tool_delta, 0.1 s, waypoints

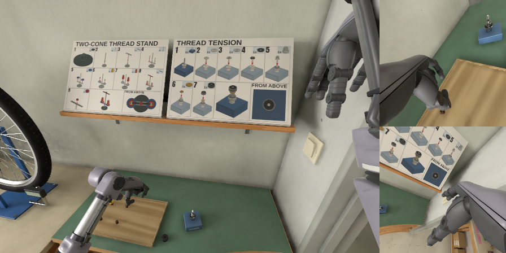R 239 77 273, 0 100 0, 43 0 90, 96, tips 15 -12 123, 26 105 124, 5 106 125, -16 106 122, -40 102 103. L -239 609 509, 1 100 0, -65 0 -76, 16, tips 16 -24 108, 23 -67 110, 5 -44 75, -11 -40 66, -27 -38 59. Base. Head 25 25. Camera 688, 0 42 91, 100 0 0

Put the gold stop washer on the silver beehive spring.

R500500500 L439533511500500497500t500499499i500502499m500500497r500500498l500500500 B500500500 E500501
